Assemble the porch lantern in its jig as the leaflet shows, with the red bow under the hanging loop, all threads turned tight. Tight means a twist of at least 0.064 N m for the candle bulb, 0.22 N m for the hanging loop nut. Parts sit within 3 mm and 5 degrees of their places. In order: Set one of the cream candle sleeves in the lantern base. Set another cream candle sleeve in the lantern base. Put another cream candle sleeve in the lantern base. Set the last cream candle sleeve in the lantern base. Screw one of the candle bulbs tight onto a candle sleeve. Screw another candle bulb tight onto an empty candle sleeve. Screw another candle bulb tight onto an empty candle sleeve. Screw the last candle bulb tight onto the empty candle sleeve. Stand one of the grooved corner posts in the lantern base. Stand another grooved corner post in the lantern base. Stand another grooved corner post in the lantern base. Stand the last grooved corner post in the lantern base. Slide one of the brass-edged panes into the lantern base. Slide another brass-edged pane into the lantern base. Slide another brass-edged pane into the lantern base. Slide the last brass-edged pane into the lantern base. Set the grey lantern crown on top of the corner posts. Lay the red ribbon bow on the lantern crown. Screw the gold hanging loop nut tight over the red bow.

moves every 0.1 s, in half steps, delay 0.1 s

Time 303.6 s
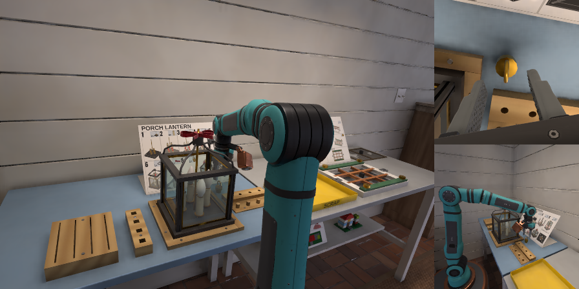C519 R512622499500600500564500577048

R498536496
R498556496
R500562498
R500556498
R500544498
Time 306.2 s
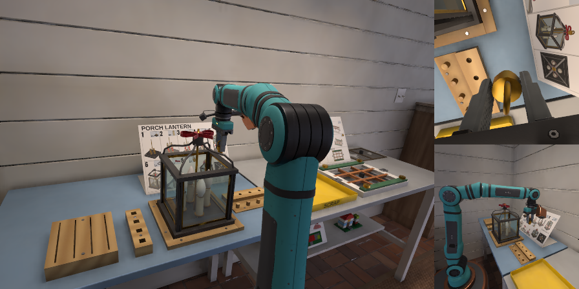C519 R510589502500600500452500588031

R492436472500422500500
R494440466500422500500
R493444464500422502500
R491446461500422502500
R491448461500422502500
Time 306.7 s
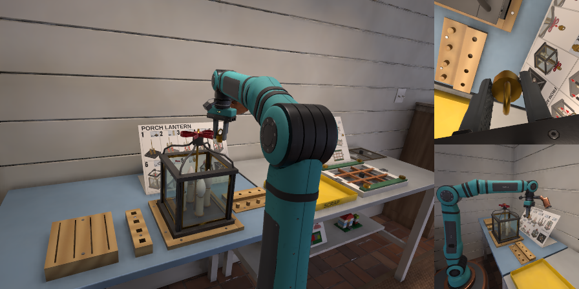C519 R509576497501600500410500545031

R491450461500422500500
R491450461500422500500
R491448461500422500500
R491448461500422500500
R491448461500422500500
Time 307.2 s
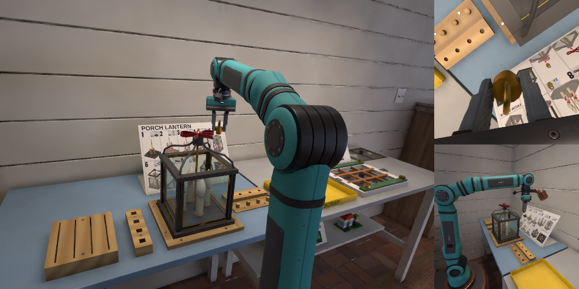C519 R507566489500600500401500486031

R491450459500422502500
R491452457500420502500
R489454457500420502500
R487460457500422500500
R485464457500422500500
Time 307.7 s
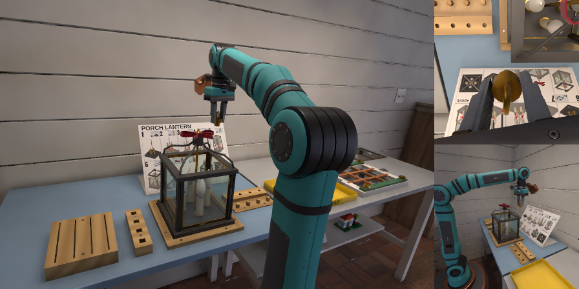C519 R505556480500600501427500432031

R483468453500422500500
R481472451498422500500
R479476451498422500500
R479480451498422500500
R476484448500422500500
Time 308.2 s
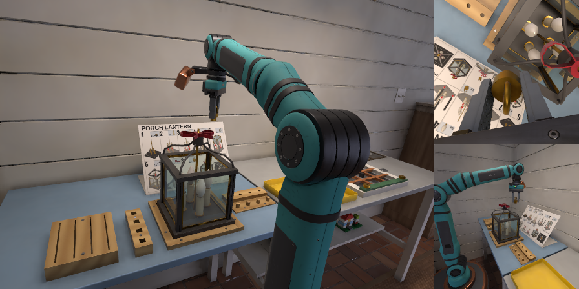C519 R501549471500600500478500402031

R476488446500422500500
R474490446500422500500
R474490448500422500500
R472490448500422500500
R472492448498422500500
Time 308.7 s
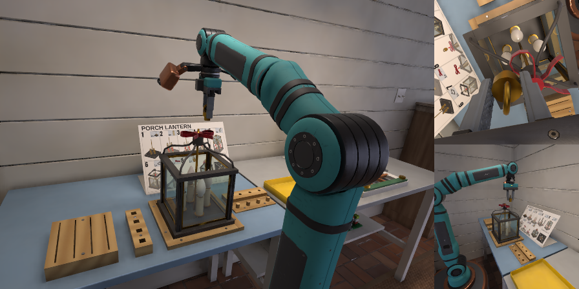C519 R495547460500600501538501407031

R474496448498426500500
R479502453498436500500
R486516467500456500500
R493526482500476500500
R497524492
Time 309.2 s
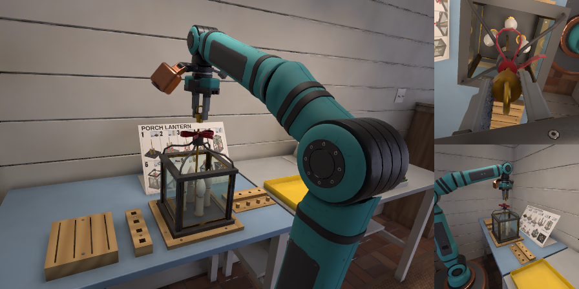C519 R489547450500600500579500439031

hold
hold
hold
R502504500
R504512502
R504518502
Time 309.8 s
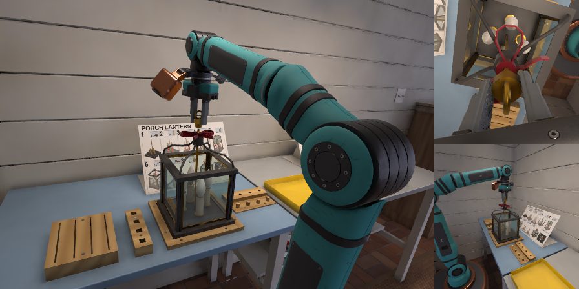C519 R489551449500600500581500442031

R502516500500504500500
R500510498500528500500
R500504498500558500500
R502500498500592500500
R502500498500616502500
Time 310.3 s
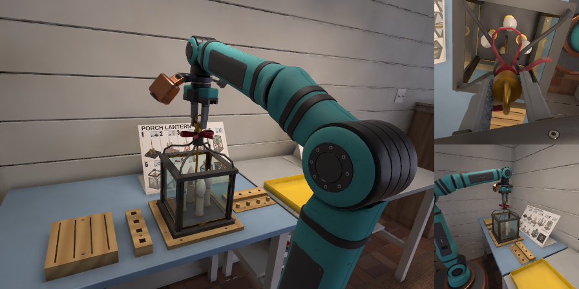C519 R489554449500600500572500431031

R502500498500628500500
R502500498500632500500
R502500500500632500500
R500500500500634500500
R500500500500634500500
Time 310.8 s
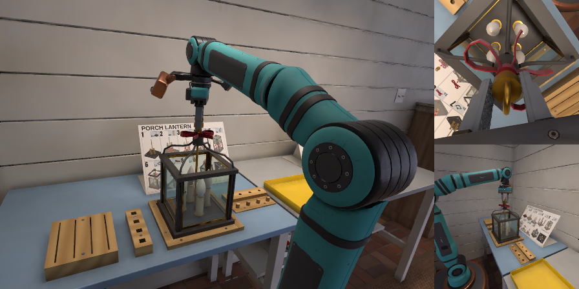C519 R489554449500600500487500401031

R500500500500634500500
R502500500500634500500
R502500500500634500500
R502500500500634500500
R502500500500632500500
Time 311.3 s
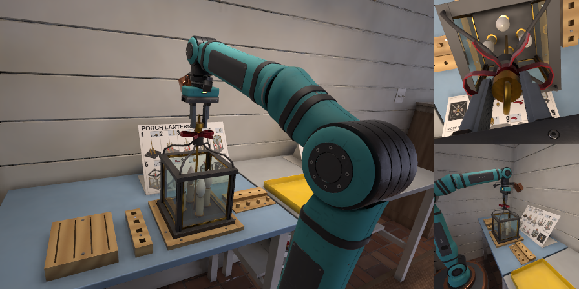C519 R489554449500600500408500460031

R502500500500632500500
R502500500500632500500
R502500500500634500500
R502500500500634500500
R502500500500634500500
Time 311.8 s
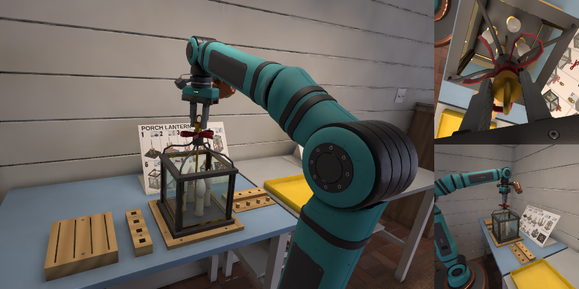C519 R489554449500600500418500557031

R504500500500634500500
R504500500500634500500
R504500500500634500500
R504500500500630500500
R504500500500616500500
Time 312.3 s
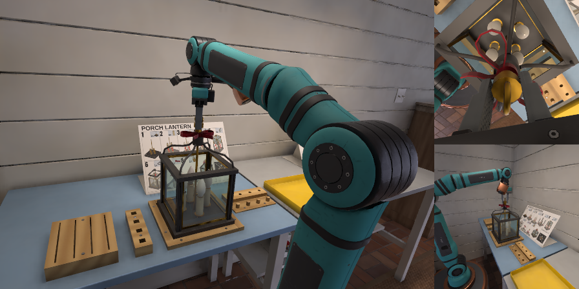C519 R489554449500600500506500600031

R504500500500596500500
R504500500500560500500
R504500500500522500513
R504500500500474500500
R502500498500436500500
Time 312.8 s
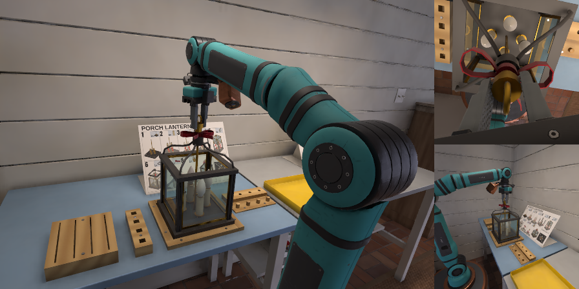C519 R489554449500600500564500576041

R500498498500402500500
R500498498500380500500
R502498498500370500500
R502498498500368500500
R502498496502368500500
